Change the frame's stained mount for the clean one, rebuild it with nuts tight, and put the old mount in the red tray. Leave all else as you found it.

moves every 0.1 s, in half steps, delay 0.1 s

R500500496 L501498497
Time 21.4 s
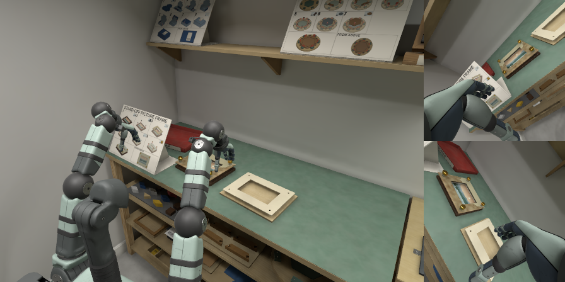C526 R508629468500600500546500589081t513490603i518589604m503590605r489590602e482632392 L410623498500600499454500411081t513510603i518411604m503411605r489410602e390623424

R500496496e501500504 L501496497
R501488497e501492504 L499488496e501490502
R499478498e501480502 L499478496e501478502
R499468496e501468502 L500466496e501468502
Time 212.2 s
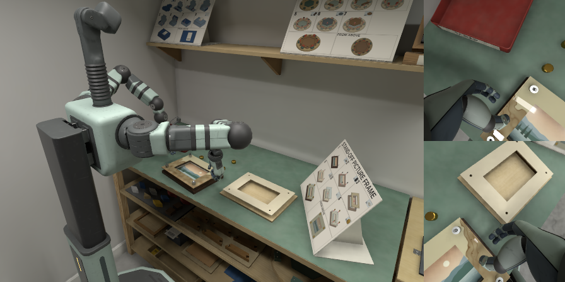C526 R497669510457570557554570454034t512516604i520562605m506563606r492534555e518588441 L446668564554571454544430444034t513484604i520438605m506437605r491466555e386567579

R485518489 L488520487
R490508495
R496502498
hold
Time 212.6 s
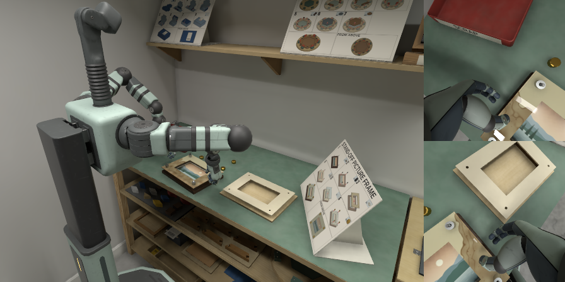C526 R495672509457570557554570453034t512516604i520562605m506563606r492534555e518589441 L445671563554571454544430444034t513484604i520438605m506437605r491466555e386568579

L499500499
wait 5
L499498499
R500498500 L500498500
hold
hold
hold
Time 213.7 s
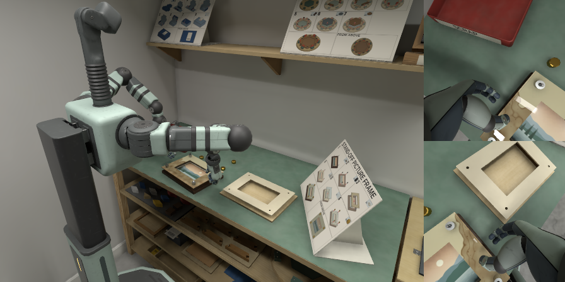C526 R495671510457570557554570454034t512516604i520562605m506563606r492534555e518589441 L445671563554571454544430444034t513484604i520438605m506437605r491466555e386568579

R494502500t500503501i500497500m500496500 L502498496t500497500i500503500m500503500
R490502501t500504501i500495500m500494500 L506498492t500496500i500505500m500504500
R488502505t500505500i500495500 L507498490500500497500t500496500
R490500507t500502500i500499500m500499500 L506500492t500496500i500504500m500504500
R490498507t501506499i500497500m500497499 L505500490m500504500
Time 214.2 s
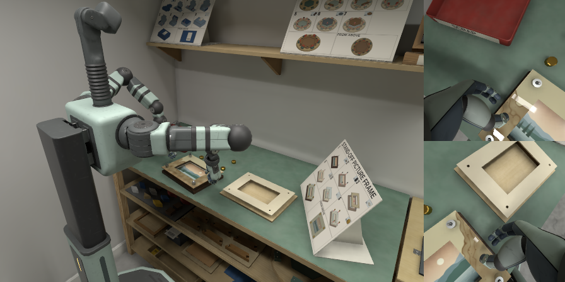C526 R494672511457570557554570454025t512520605i520558605m506557606r492534555e518589443 L447671561555570454543430444025t513480604i520443605m506441605r491466555e388569579

R490498507t500501500i500499500m500498500 L505498490t500499500i500501500m499500500
R490498507t500502500m500498500 L505498490t500494499i499503499m499502499r500500499
R491500505t500507498i500496499m500496499r500500499 L506500492t500499500i500501500m500501500r500500501
R493500507t500501500i500499500m499500500r499500500 L505500493t500498500i500502500r501500500
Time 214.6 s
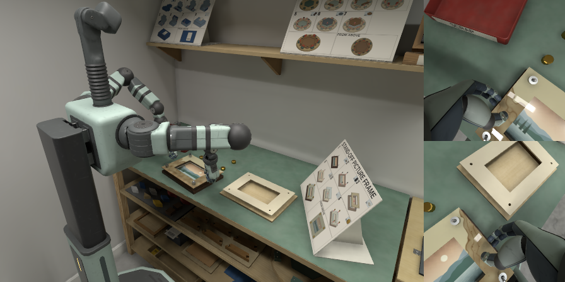C526 R492672512457570557554570454021t513523604i520556605m506555605r492534555e518589445 L448671559555570454543430444019t513476604i520445605m505443604r491466555e390569578

R494502505m500501500 L503500494t500496499i500502500m500502500r500500499
R491502505t500497501m500501500r500500501 L505502493500500500500r500500497
R490504507 L507504490t500502501i500499500m500500501r500500501
R490504509 L509506489i500499500m500500501
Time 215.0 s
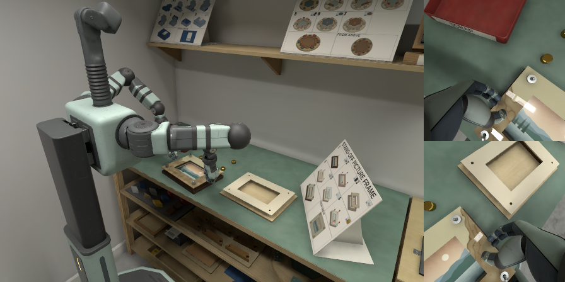C526 R491673513457571556554570453021t513524604i520558606m506557605r492534556e518590446 L449671559554571455544430443016t513473603i520445605m505444605r492466554e391569578

R491504508 L509506489r500500502
R496504504 L508506488
Ri500497499
R499498499m500501501 L503496494i500503500
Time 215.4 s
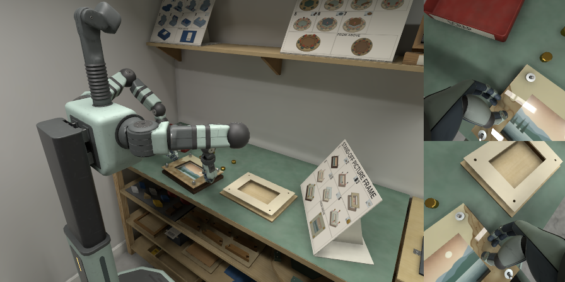C526 R490674514457570557554570453020t513523605i520557606m505554604r492534556e517590448 L450672558554570454544430444021t513477605i520442605m505444605r492466556e393570578

R496494498 L500492497
Rm500502501 Li500504500
R497496500i499498500
Li499504500
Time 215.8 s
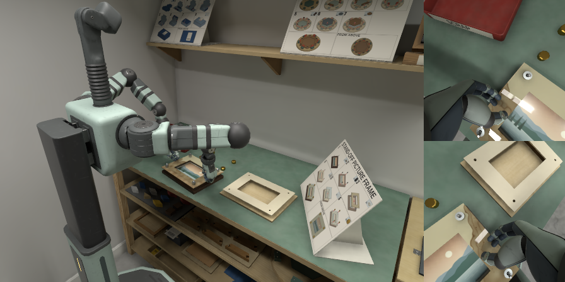C526 R490673514457570557554570453020t513523605i520556605m505556605r492534556e517590448 L450672557554570454543430444021t513477605i520444606m505444605r492466556e392569577

Li499504499
Rt500502500i500499500m500498500 Lt500497500m500502500
Rt500505500i501500500m500495500 Lt500494500i500502499m500505500
Rt500505500m500494500 Lm500505500
Rt500505500m500494500 Lt500494500m500506500
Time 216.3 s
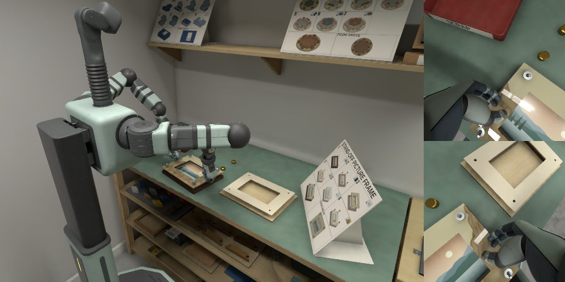C526 R490673514457570557554570454014t513528605i521557606m505552606r492534556e517590448 L450672557554570454543430444013t513472605i520445605m505449606r492466556e392569577

Rt500505500m500494500 Lt500495500i500501500m500506500
Rt500505500i499499500m500500499 Lt500495500m500506500
Rt500505500 Lt500494500m500500499
Lt500496498i500503499m500504498
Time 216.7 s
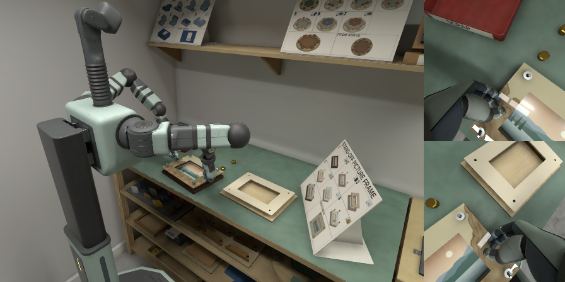C526 R490673515457570557554570454009t513532605i520557606m506551605r492534556e517590448 L450672557554570454543430444008t513468605i520444606m505450606r492466556e392569577

Rt500506498i500495499m499493498r500500499 Lt501489495i499507498m499508496r500500498
Rt501512494i499491497m499488496r500500497 Lt501483492i499510497m499512494
Rt502517492i499488497m499486495 Lt502482492i499510497m499512494r500500497
Rt502517492i499491497m500489495
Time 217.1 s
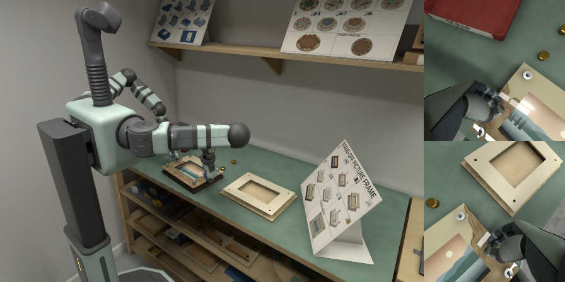C526 R490673514457570557554570454004t513534604i520554605m505548606r492534553e517590448 L450672557554570454543430444004t513466604i520447605m505452606r492466553e392569577

Ri499493498r500500498 Lr500500498
Rm499489494r500500498 Lr500500498
Rr500500498 Lt502484493r500500498
hold
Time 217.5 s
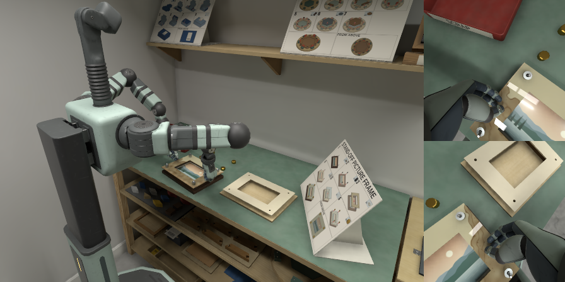C526 R490673514457570557554571454003t512535603i520553604m504549606r492534551e517590448 L450672557555570454543429444003t513465603i520448605m505452606r492466551e392570578

Rr500500498 Lr500500498
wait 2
R499494499m501488493r500501498 L499494499t502485493m500513493r500499498
R499488499 L499488499
R499482499 L497482500
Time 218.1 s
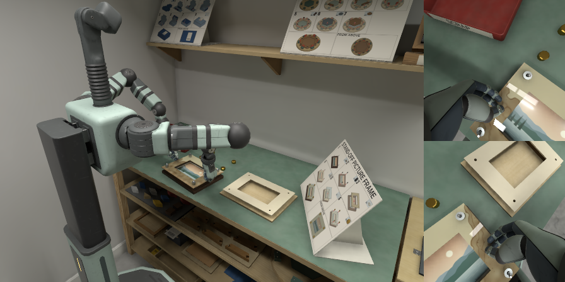C526 R490672514457570557553571454003t513535603i519553604m505549606r492534548e518589447 L450671557555570454543429444003t514465603i520448605m507452606r492466548e392569577

R500478500t501515494r500501499 L499478501
R507470507 L507468507t501485494i498506498m496513493r500499499
R515464519e500484508 L518464519
R530474535e496492522 L531474537
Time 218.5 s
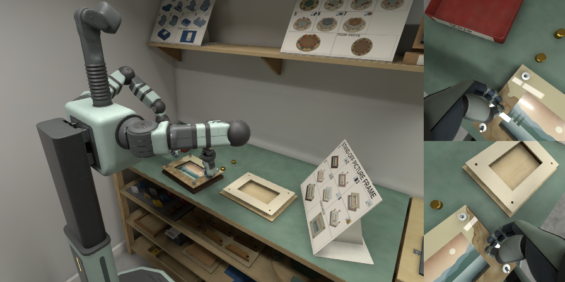C526 R491667516457570557554571454003t513535603i520553604m507549606r492535547e517586448 L451666558555570454543429444002t513465603i520448604m507452606r492465547e391565577

R543490553 L543488553
R550496560 L550496560
R551498559 L551500559
R550498557 L550498557
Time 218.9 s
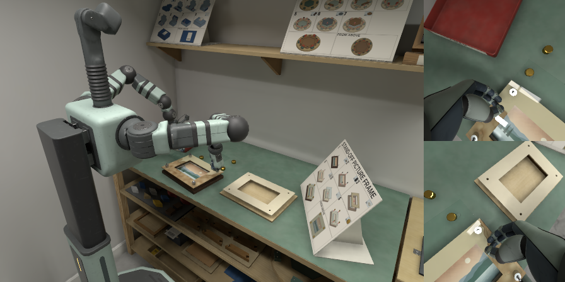C526 R503665529457570557553571454003t513535603i520553604m507549606r492535547e516585456 L463664572554570454543429444002t513465603i519448604m506452606r492464547e396567575

R549496559 L549496556
R549496559 L550496557
R549498559t501514494m497486493r500501500 L550498557
R549500559 L550498557t502486494m498514492
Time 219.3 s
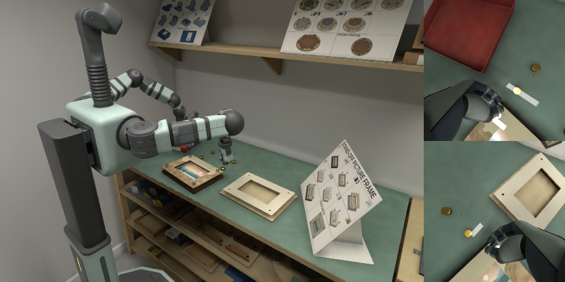C526 R512665540457570557553571454003t513535603i520553604m507549606r492535547e512585468 L473663583554570454543429444002t513465603i519448605m506452606r492464547e405572571

R549502559 L550502557
R542514548 L543514550
R532530538 L534530537
R516548520 L516546518
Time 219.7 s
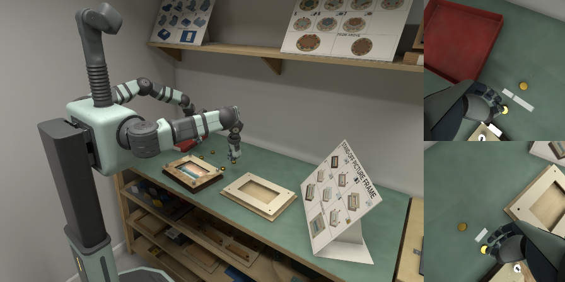C526 R524669553456570557553571454003t511535603i519553604m501548606r492536547e504589482 L484667596554570454543430444002t514465603i520448605m508452606r492464547e416584565

R503556506 L504556502
R494554497 L499552496m496515491
R493546495499500499500 L497544494
R493534495 L496532496
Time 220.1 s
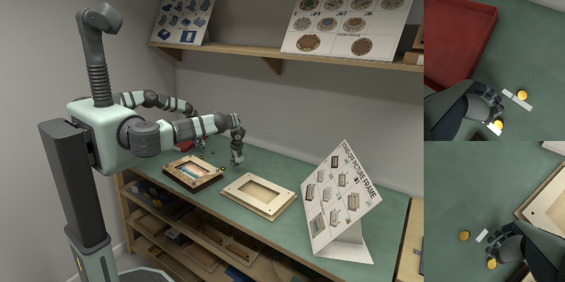C526 R525679554457570557554571454003t511535603i519553604m501548606r492536547e500597487 L485677597554570454543430444002t513464603i520448605m507452606r492464547e419596562

R492522497 L495522494
R492510497 L495510494
hold
R493500495
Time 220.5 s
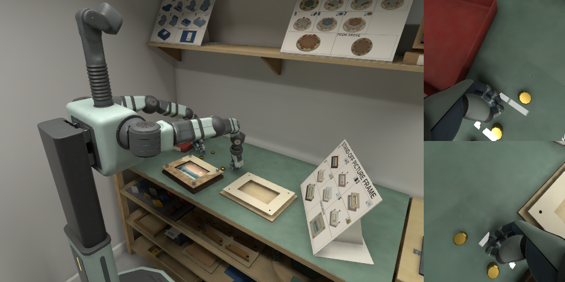C526 R525683554457570557554571454003t511535603i519554605m501548606r492536547e499599488 L485682597554570454543430444003t513464603i519447605m506452606r492464547e420599561

Rm503486492
hold
R492502497
R492506497 Lt503487495
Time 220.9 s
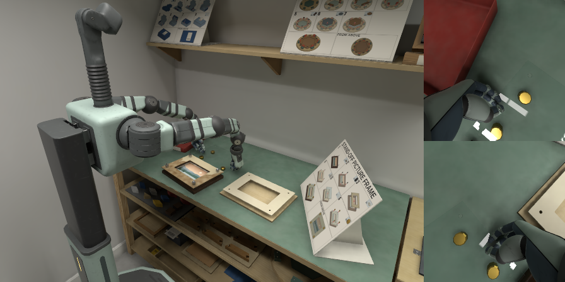C526 R525683554457570557554571454003t511535603i519554605m500548606r492536547e499599488 L485682597554570454543430444003t513464603i519447605m506452606r492464547e420599561

hold
Rt502514494m504486491
hold
hold
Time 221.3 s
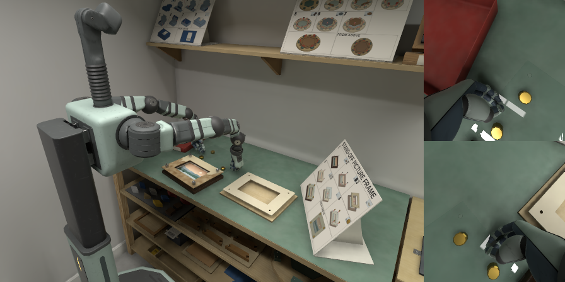C526 R525684554457570557554571454003t512535603i519554605m503548606r492536547e498599488 L484682597554570454543430443003t513464603i519447605m506452606r492464547e420599561

R493504495t500514494m500487492 L497498494500500500500t501493498i500504499m499508496
Lt499500500i500501500m500501500
L499496496t500501500i500499500m500499500
L499494496
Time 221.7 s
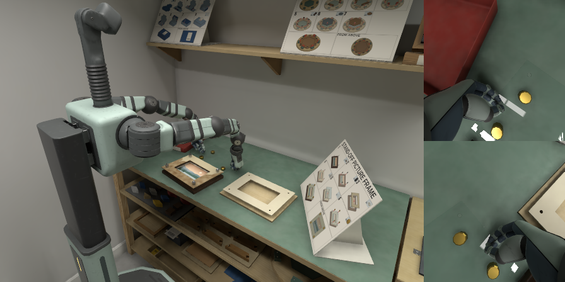C526 R525684554456570557553571454003t513535603i520554605m506548606r492536547e498599488 L484682597554570454543429444005t513465604i520445605m507450607r492464547e420599560

Lt500501500i499500500m500500499
L494496497t500502500m500500499
L490496501t500507500i500497500m500496499
L486496508t500509500i500495499m499494498r500501504
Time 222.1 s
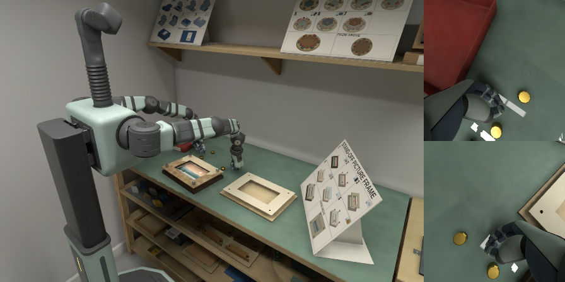C526 R525684554456570557553571454003t513535603i520553605m506548606r492536547e498599488 L485681597554570454543430444009t513466604i519443606m507448607r492464547e420599561

L481496512t499508501i500494499
L478496515t499506501i500496500m498497499r500501504
L480494513m499500499r500501505
L484494509501498501500i501502501m499501500
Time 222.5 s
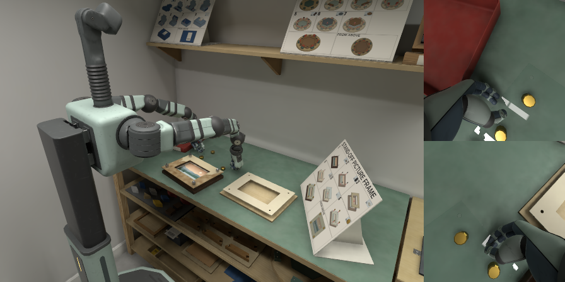C526 R525684554456570557554571454003t513535603i520553604m506548605r492536547e498599488 L482681600554570454543430443024t513476604i519437605m505442605r492466551e418598563

L496494498511498512500i500504500m500502500r500500504
L506494489523496522500i500504500r500500502
L512496483529496525500i500503500
L509502483527496524500i500503500
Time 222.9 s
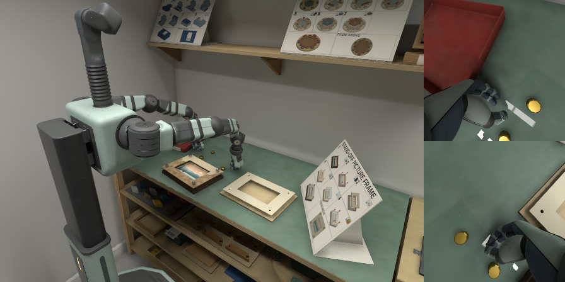C526 R525684554456570557554571454003t513534603i520553604m506548605r492536547e498599488 L482681601545582466553444436022t513477604i520440605m505444605r492466555e424599555

L505508487516498515500i500503500
L499510493i500503500
L493506498
L492502497500500500500
